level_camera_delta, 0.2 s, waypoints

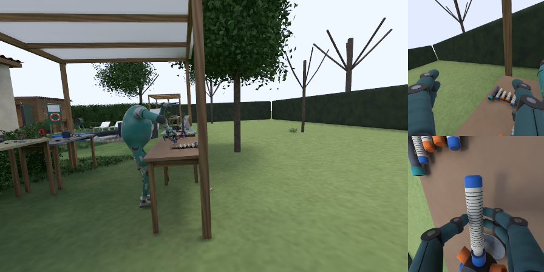R -381 332 2375, 48 88 5, -87 48 -7, 20, tips 0 -19 144, 12 18 146, -12 18 146. L -382 -91 2602, 75 7 -66, -65 25 -71, 126, tips 0 75 145, 12 -74 147, -12 -74 147. Base. Camera 1172, -1 13 99, 100 4 0

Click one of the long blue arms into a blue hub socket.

R498500511500500500485t500533482i500473488m500474488
